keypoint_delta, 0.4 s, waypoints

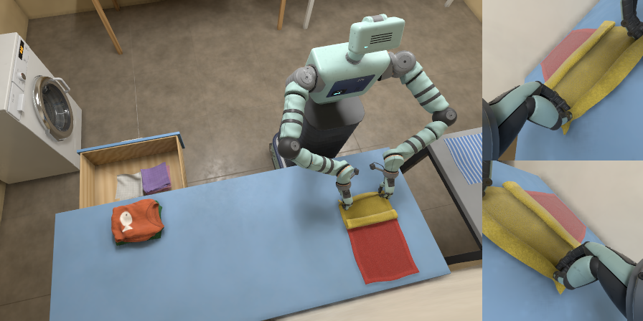R 498 1334 406, 8 100 -2, 21 -4 -98, 1, tips 14 36 102, 18 49 104, 4 49 104. L 681 1333 455, -6 100 -4, -21 3 98, 0, tips 14 -34 102, 17 -47 104, 3 -47 103. Base. Camera 2147, 0 90 43, 100 0 0

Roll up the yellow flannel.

R501496497499501498497501507t500510496i500491497m500497499 L501498498502500496500500505t501487496i500511497m500504499 B500500500
